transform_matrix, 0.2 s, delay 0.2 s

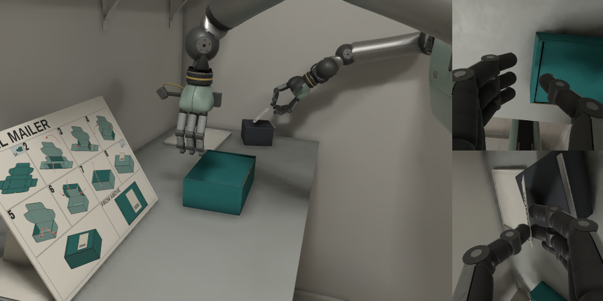R 550 -562 1011, 75 -2 -67, -67 2 -75, 0, tips 0 -5 142, 23 10 147, 0 9 143, -23 24 147. L 645 78 1027, 3 1 -100, 6 -100 -1, 26, tips 0 23 145, 23 -21 147, 0 -21 146, -23 -21 146. Base. Camera 357 907 1325, 23 -91 -33, -96 -27 7
right matrix: -0.031 -0.665 0.746 0.550 -1.000 0.021 -0.023 -0.562 -0.001 -0.746 -0.666 1.011; gripper: 0.000; thumb: 0.000 -0.005 0.142; index: 0.023 0.010 0.147; middle: 0.000 0.009 0.143; ring: -0.023 0.024 0.147
left matrix: 0.998 0.058 0.027 0.645 0.058 -0.998 0.012 0.078 0.027 -0.011 -1.000 1.027; gripper: 0.026; thumb: 0.000 0.023 0.145; index: 0.023 -0.021 0.147; middle: 0.000 -0.021 0.146; ring: -0.023 -0.021 0.146
base: 0.000 0.000 0.000

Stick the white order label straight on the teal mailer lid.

right matrix: -0.040 -0.663 0.747 0.553 -0.999 0.022 -0.034 -0.500 0.006 -0.748 -0.664 1.045; thumb: 0.000 0.000 0.140; middle: 0.000 0.002 0.140
left matrix: 0.998 0.058 0.027 0.645 0.058 -0.998 0.012 0.078 0.028 -0.011 -1.000 1.027; ring: -0.023 -0.022 0.146
